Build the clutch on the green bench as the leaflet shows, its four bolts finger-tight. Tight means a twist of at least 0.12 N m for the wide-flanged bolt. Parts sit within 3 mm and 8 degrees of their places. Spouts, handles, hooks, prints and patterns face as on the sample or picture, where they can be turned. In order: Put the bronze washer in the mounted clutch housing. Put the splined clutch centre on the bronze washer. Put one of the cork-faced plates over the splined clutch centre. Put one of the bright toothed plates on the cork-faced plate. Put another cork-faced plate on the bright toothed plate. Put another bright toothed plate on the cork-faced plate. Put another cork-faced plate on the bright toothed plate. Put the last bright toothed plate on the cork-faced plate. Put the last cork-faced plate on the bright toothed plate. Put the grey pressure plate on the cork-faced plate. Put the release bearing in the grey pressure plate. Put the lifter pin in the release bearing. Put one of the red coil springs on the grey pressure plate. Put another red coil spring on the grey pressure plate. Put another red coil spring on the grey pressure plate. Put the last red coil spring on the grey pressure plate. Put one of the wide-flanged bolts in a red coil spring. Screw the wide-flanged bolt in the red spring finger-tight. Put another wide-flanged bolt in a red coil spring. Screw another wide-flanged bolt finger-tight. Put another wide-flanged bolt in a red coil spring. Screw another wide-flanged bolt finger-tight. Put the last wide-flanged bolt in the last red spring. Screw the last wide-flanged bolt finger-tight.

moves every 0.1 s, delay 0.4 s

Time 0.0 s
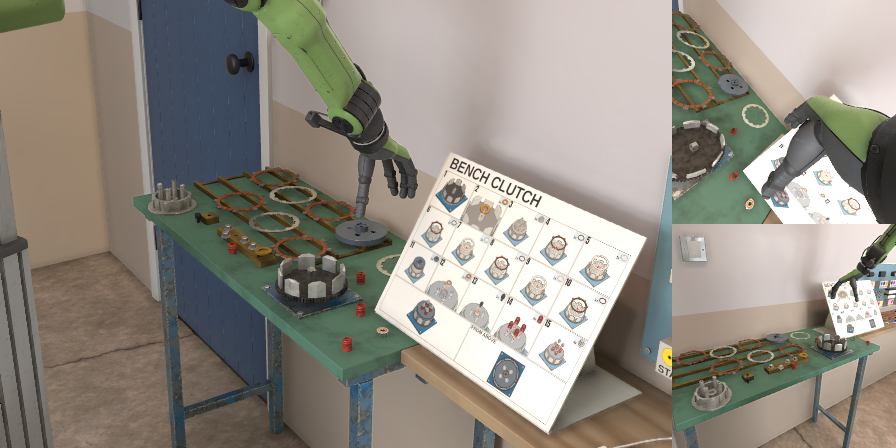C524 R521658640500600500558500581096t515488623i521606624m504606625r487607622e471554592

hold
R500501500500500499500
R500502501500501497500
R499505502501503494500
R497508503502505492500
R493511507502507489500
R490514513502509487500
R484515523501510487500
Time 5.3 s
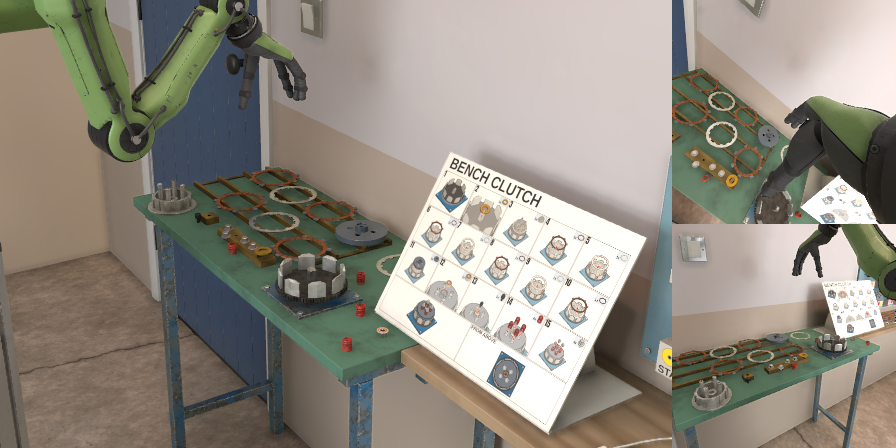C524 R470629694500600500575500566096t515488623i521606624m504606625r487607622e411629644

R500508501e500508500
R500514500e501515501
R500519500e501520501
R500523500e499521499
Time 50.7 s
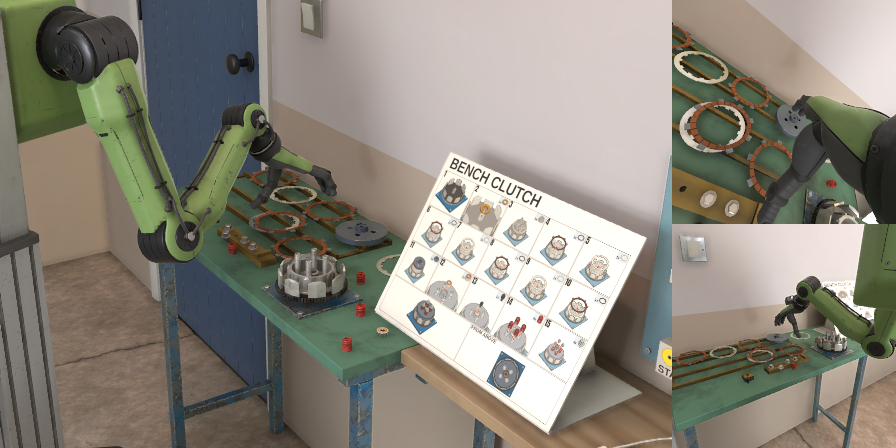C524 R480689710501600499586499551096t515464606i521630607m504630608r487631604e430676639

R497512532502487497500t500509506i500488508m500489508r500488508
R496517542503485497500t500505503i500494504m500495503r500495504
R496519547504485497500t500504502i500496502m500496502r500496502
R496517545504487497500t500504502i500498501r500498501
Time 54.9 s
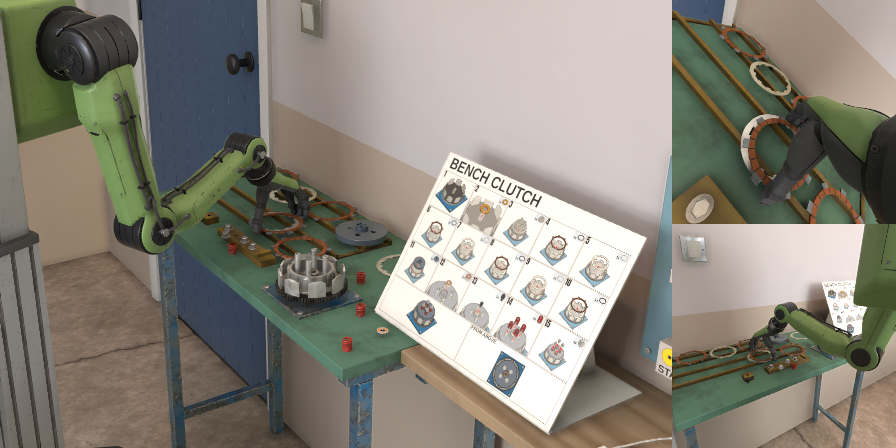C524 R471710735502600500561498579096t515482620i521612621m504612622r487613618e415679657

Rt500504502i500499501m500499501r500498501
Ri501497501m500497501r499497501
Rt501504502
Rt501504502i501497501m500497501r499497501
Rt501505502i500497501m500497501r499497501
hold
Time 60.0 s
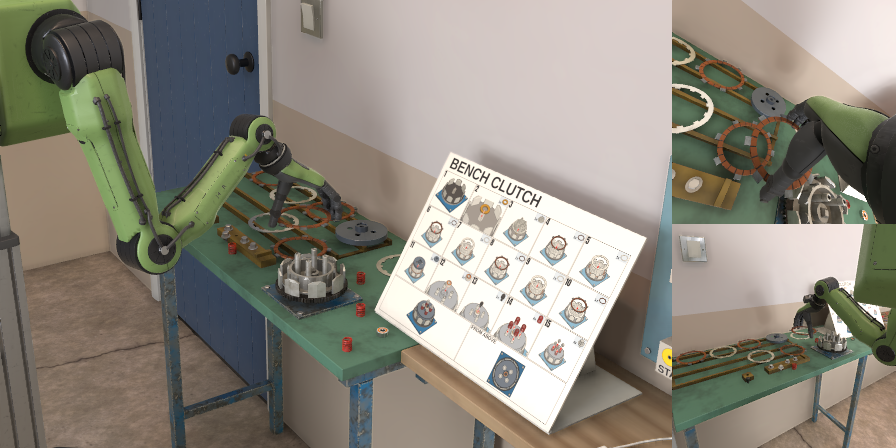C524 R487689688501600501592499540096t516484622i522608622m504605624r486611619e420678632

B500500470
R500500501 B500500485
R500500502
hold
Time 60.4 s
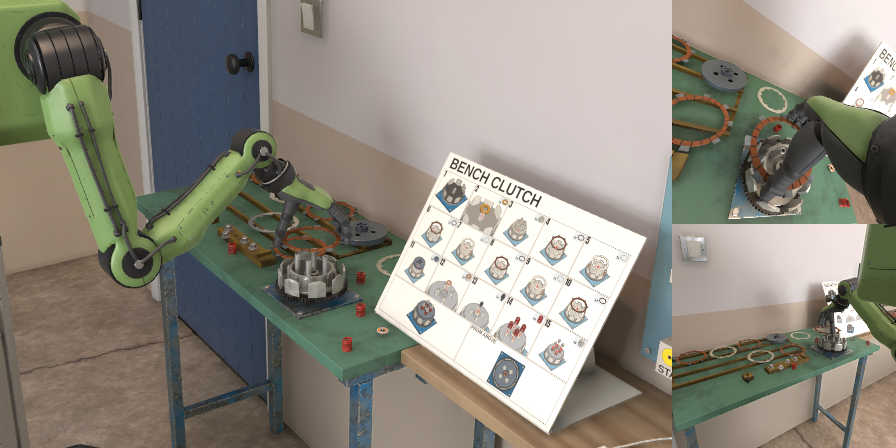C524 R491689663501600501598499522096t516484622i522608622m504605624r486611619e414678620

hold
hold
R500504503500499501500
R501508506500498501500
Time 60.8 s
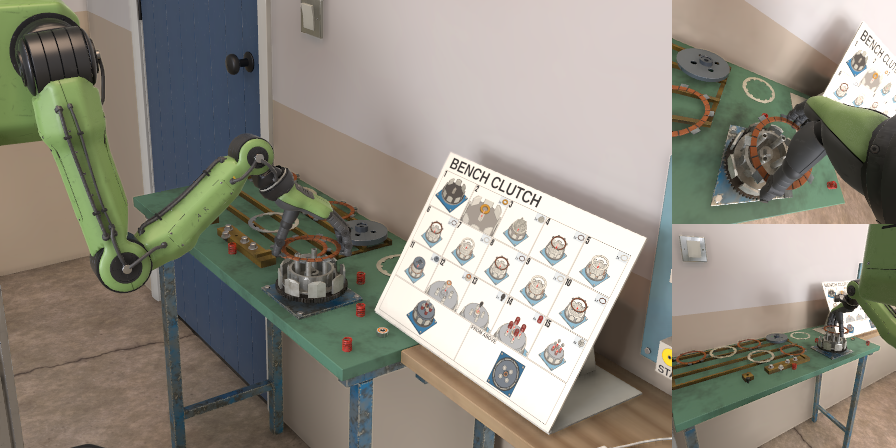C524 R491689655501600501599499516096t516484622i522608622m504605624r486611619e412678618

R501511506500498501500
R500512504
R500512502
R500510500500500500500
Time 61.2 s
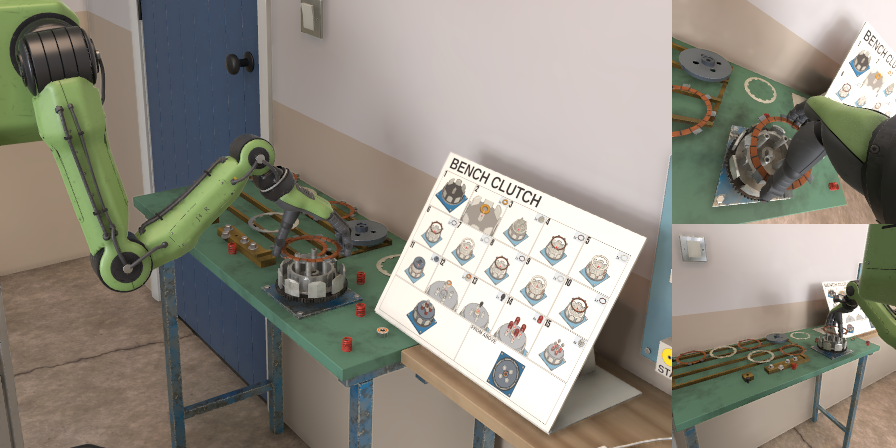C524 R491690657500600501599500517096t516484622i522608622m504605624r486611619e412678618

R500505500
R500502500500500500500
hold
hold
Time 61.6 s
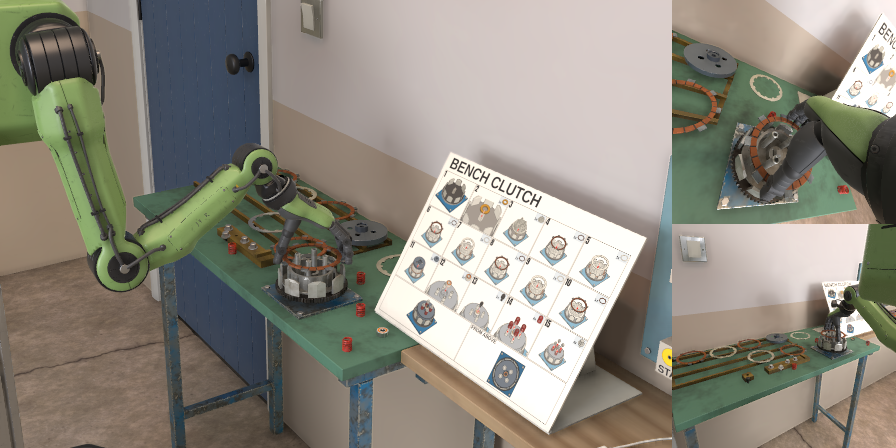C524 R491695658499600502598501519096t516484622i522608622m504605624r486611619e411678619

hold
hold
hold
R500499500
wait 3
Rt500502500i500499500m500499500r500499500
Rt500499500i500500501m500500501r500500501
Rt500498499i500502499m500502500r500502499
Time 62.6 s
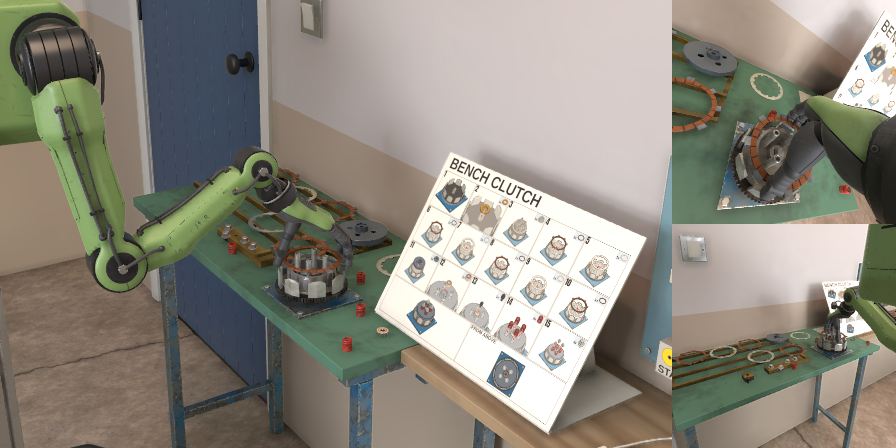C524 R491696658499600502598501519096t516484622i522608622m504605624r486611619e410678619

Rt500497499i500503498m500503500r500503498
Rt500493496i500508495m500511495r500508494
Rt499495497i500507496m500509495r501506497
Rt499498498i499502499r501502500
Ri499500500r501498502
hold
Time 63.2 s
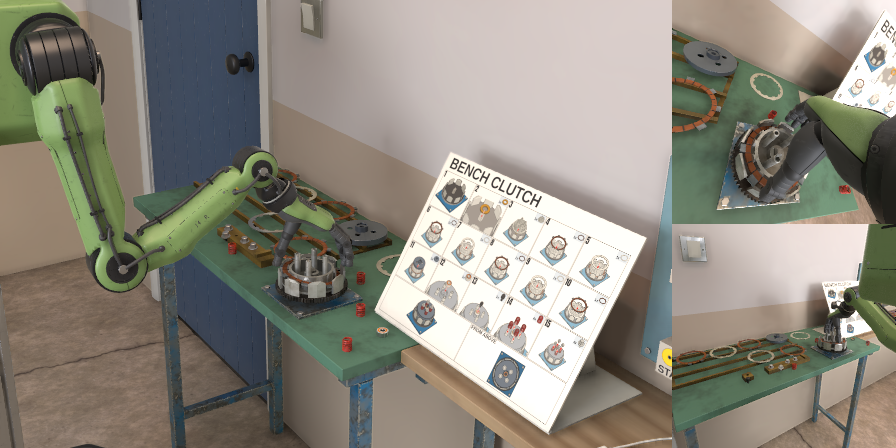C524 R491696658499600502598501519096t516482621i522609622m504607625r486612618e410678619

hold
R500496500500500499500t500501500m500499500
R499490500500499498500m500499501
R500481502501497494500
R501476505501495490500
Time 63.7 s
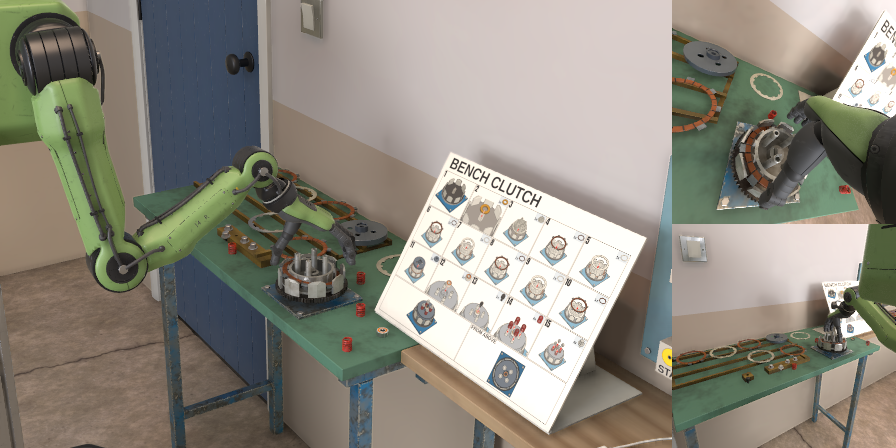C524 R491696658499600502598501519096t515478618i521615619m504616620r487616616e410678619

R504484510502493489500
R507495515502492489500
R505505512502494492500
R502508506502497495500
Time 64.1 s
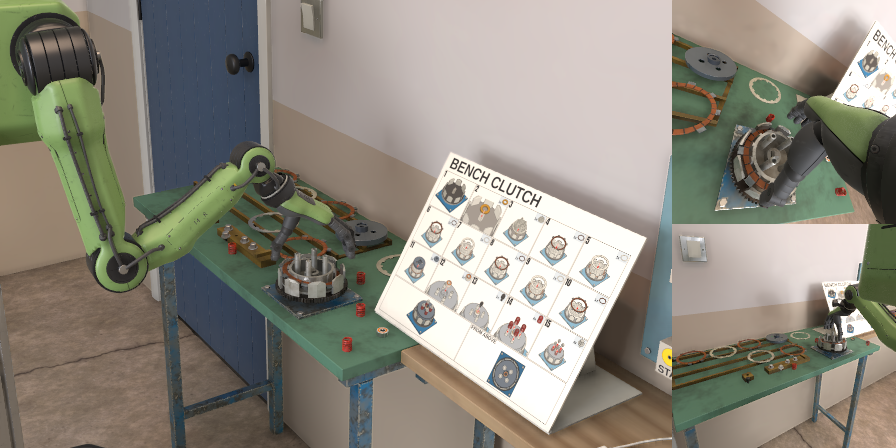C524 R491691658503600502598496520096t515479618i521615619m504615620r487616616e410678619

R500506502
hold
hold
R500505500
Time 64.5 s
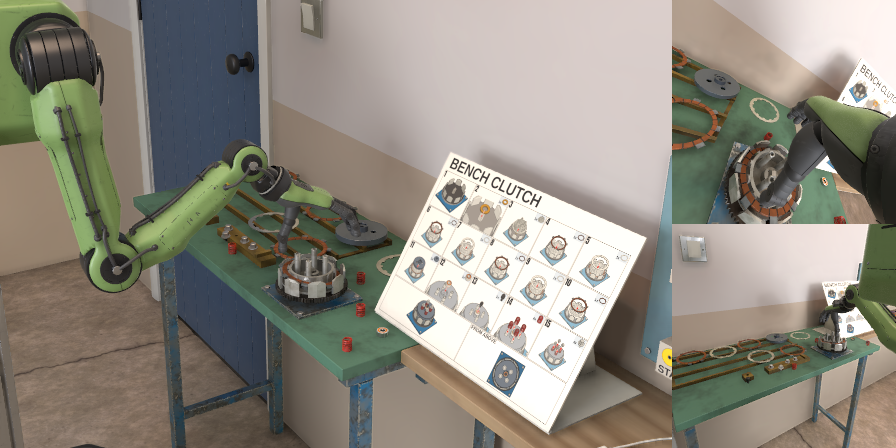C524 R494688663518598506594482530096t515479618i521615619m504615621r487616616e407679620

R501510500500499499500
R501512500
R500511500
R500508500
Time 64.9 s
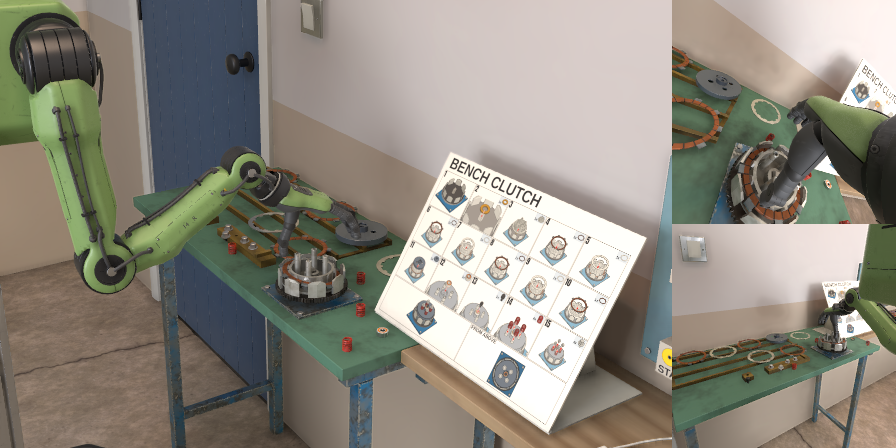C524 R494689663519598507593480530096t515479618i521615619m504615621r487616616e405679620

R500504500
R500502500
R500502500
R499501501
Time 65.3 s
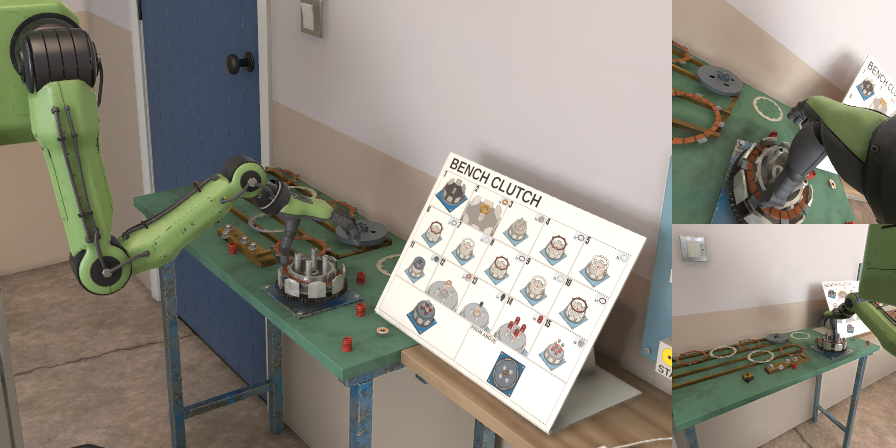C524 R494694663520598507593479531096t515479618i521615619m504615621r487616616e403679619

hold
R498500500
R497500500
R497500500500499500500
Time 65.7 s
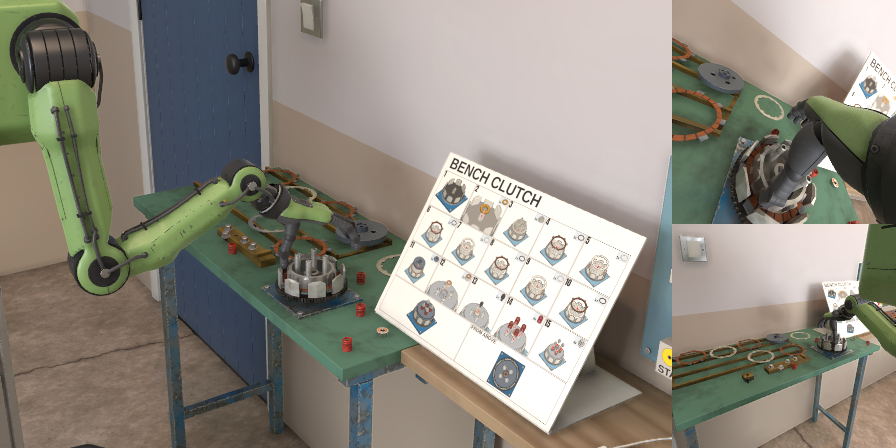C524 R494695663520598507593479531096t515479618i521615619m504615621r487616616e402679619

R498500501
hold
R499500500
R499496499
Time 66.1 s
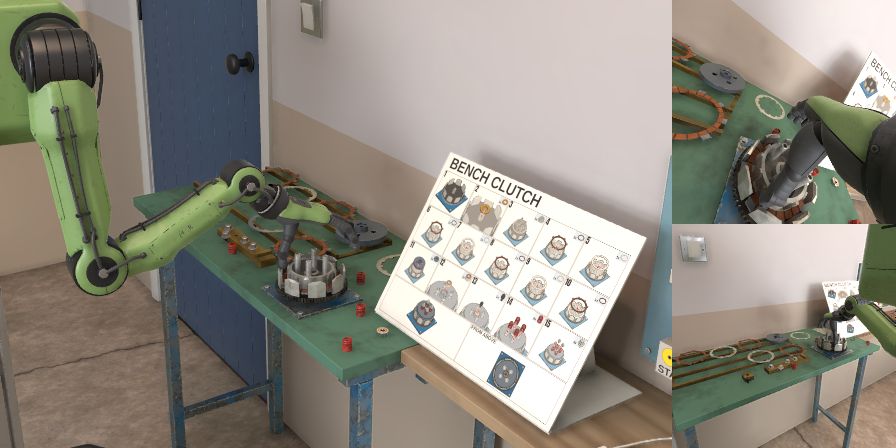C524 R493695664520598507593479531096t515479618i521615619m504615621r487616616e402680619

R499491499
R500488500500500500500
R501488500
R501492500
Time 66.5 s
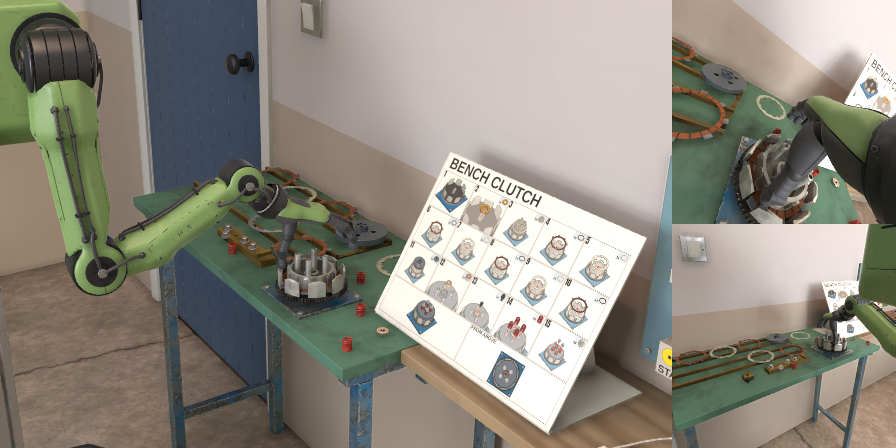C524 R493695664520598507592479532096t515480618i521615619m504615621r487616616e401680619

R500497500
hold
hold
R500497500500500501500t500501500i500499500m500498500r500497502
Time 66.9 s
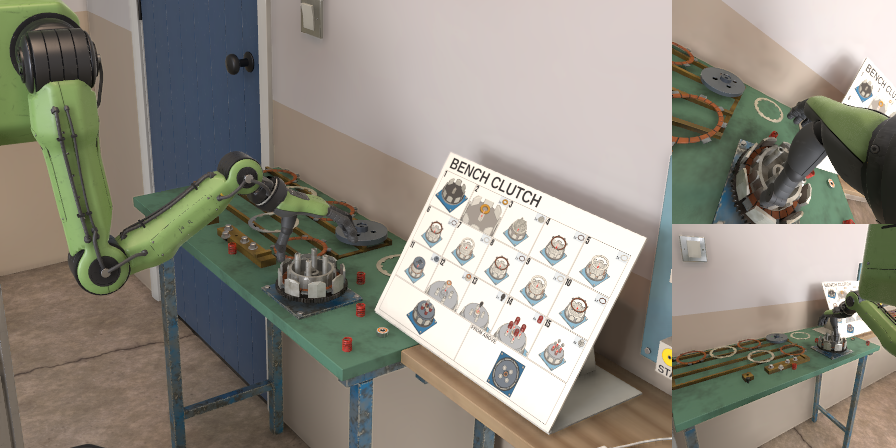C524 R493691664520598507593479532096t515479618i521615619m504615621r487616616e403679620

R501493502499500503500t500511504i500494502m500495501
R503490506497500507500t500502501i500499500m500499500r500498501
R505491511495498511500t500511503i500495502m500497501
R505494512495497511500t500521504i500489503m500494501
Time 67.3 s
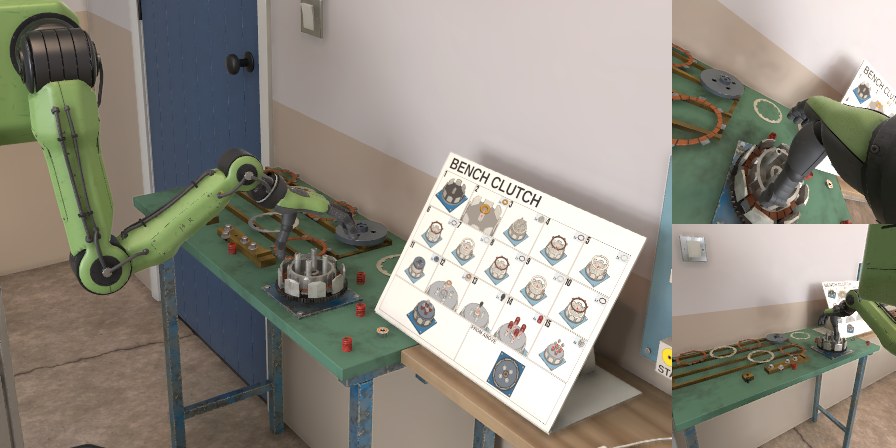C524 R493690664520598507593479531096t515479618i521615619m504615621r487616617e403679620

R504497510496497509500t501528504i500485505m500491502
R501499505t500489498i500508498m500503500
R500500502499499502500i500509498m500505500r500499501
Rt500478495i500509497m500506499r501500500
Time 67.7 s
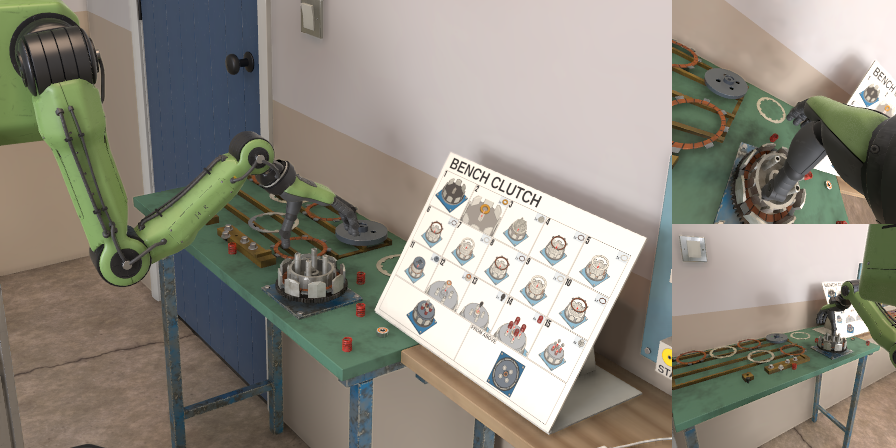C524 R494687666509600502594491534096t515489621i521610620m504611621r487613618e410678625

R500500500r500501500
Ri500501500r500501500
B500500507
B500500520
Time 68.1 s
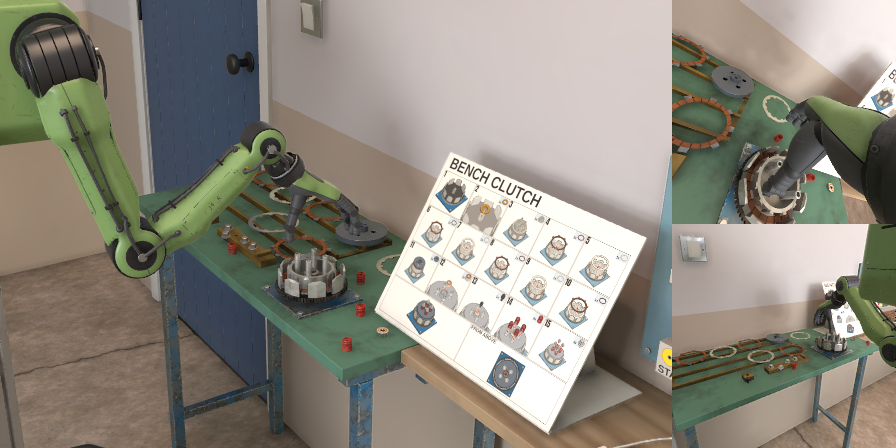C524 R494687668502600499593498536096t515487622i521611621m504611622r487613618e416677630

B500500536
R500500502 B500500549
B500500560
B500500568
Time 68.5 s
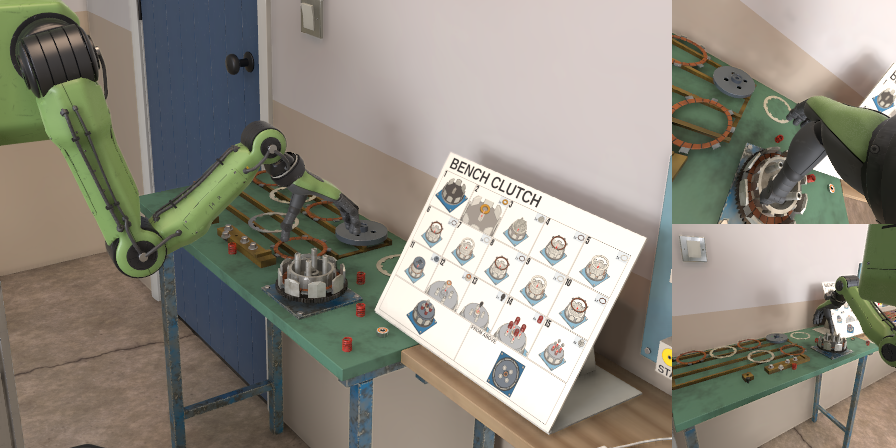C524 R494687670502600499593498537096t515482620i521612621m504612622r488614618e416677631

B500500573
B500500575
B500500575
B500500572
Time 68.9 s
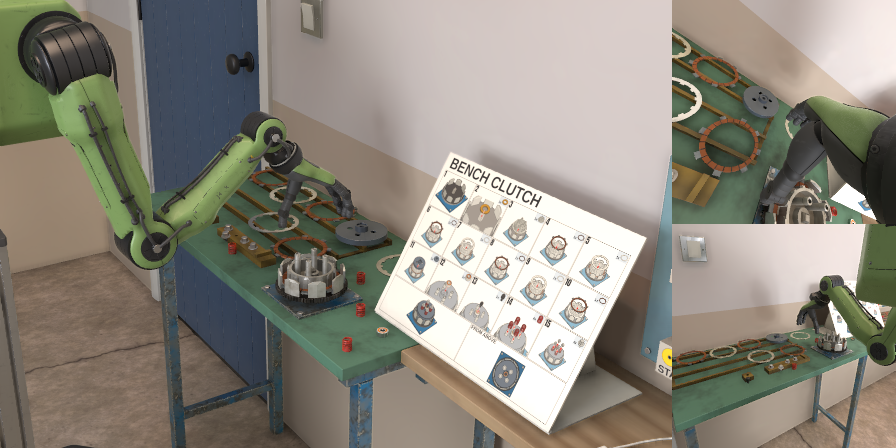C524 R490687690502600499586498551096t515482620i521612621m504612622r488614618e419677639

B500500566
B500500557
B500500545
B500500532
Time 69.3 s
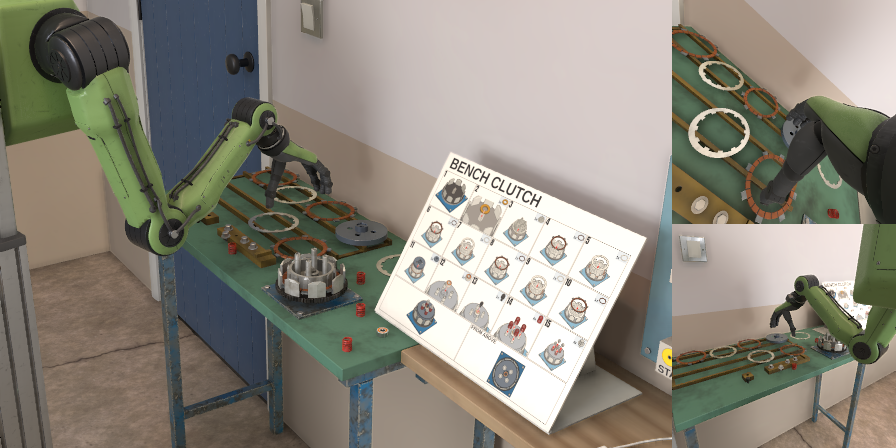C524 R480687718502600500573498568096t515482620i521612621m504612622r488614618e421677652

B500500517
R500500499
hold
hold
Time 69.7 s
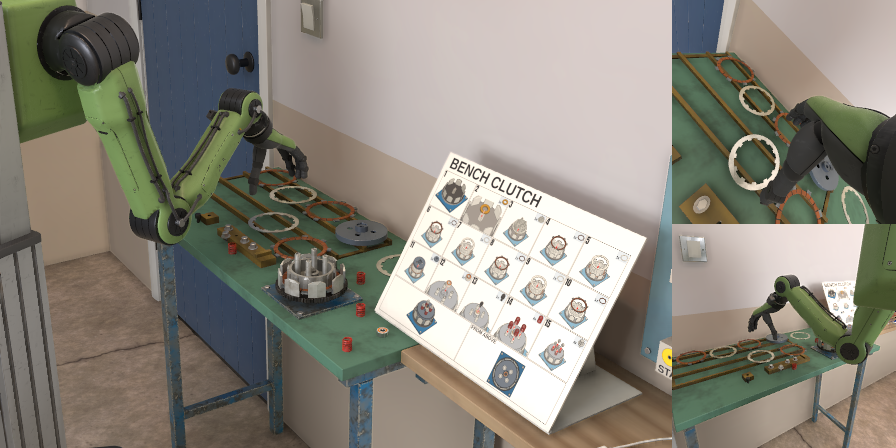C524 R469687736502600500561498579096t515482620i521612621m504612622r488614618e421677663

R500500500
hold
hold
R500505500
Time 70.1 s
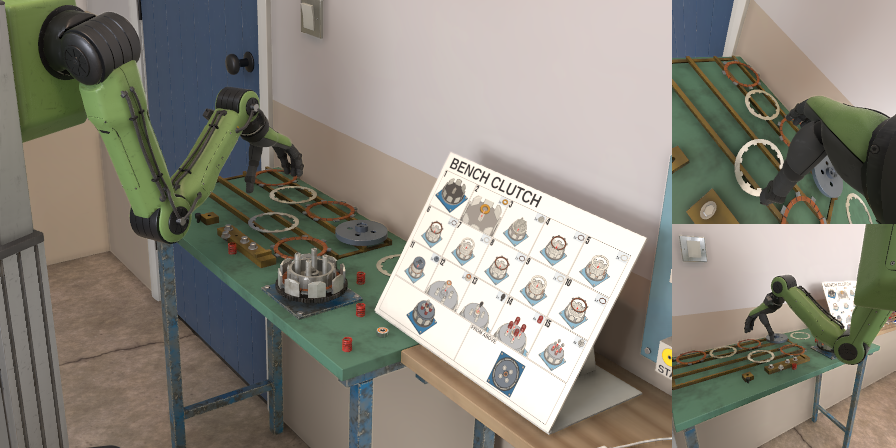C524 R467687738502600500560498580096t515482620i521612621m504612622r488614618e421677664

R500511500
R500521500
R500529500
R500537500500499500500
R500538500
